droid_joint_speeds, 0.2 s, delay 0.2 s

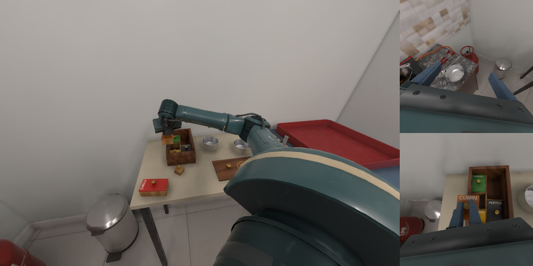R joints 68 62 -61 101 -134 81 61, 575 -399 161, 57 -29 -77, -45 -89 0, 14. L joints 67 130 -22 141 -77 56 15, 316 372 404, 86 11 -50, -11 -92 -38, 110. Torso joints 325. Base. Head -50 31. Camera 87 -69 496, 55 -66 -51, -77 -64 0

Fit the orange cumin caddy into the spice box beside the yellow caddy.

[-0.10, 0.02, -0.02, -0.13, -0.02, -0.19, -0.07, 1.00, 0.00, 0.00, 0.01, 0.00, 0.00, 0.00, 0.00, 0.00, 0.000, 0.000, 0.000, 0.00, 0.00, 0.00]
